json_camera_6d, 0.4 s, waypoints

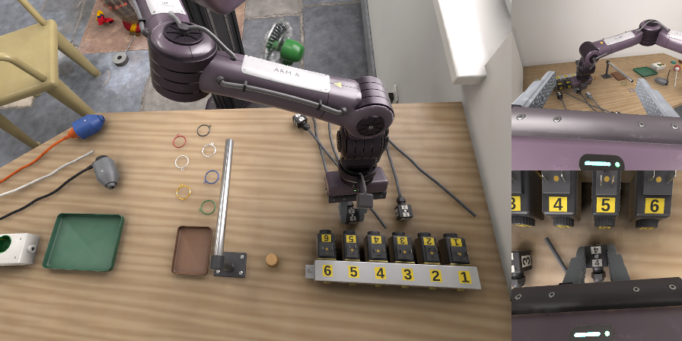R 212 100 662, 14 74 66, -99 10 10, 27. L 315 -431 496, -48 85 -21, -86 -42 29, 110. Camera 693, -14 -39 -91
{"right": {"position": [0.212, 0.100, 0.662], "rotation": [-0.012, 0.666, -0.746, -0.990, 0.098, 0.103], "gripper": 0.027}, "left": {"position": [0.315, -0.431, 0.496], "rotation": [-0.163, -0.322, -0.933, -0.859, -0.418, 0.294], "gripper": 0.110}}

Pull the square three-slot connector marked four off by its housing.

{"right": {"position": [0.213, 0.101, 0.664], "rotation": [-0.014, 0.665, -0.747, -0.989, 0.099, 0.106], "gripper": 0.048}, "left": {"position": [0.315, -0.430, 0.496], "rotation": [-0.164, -0.322, -0.933, -0.859, -0.418, 0.295], "gripper": 0.110}}
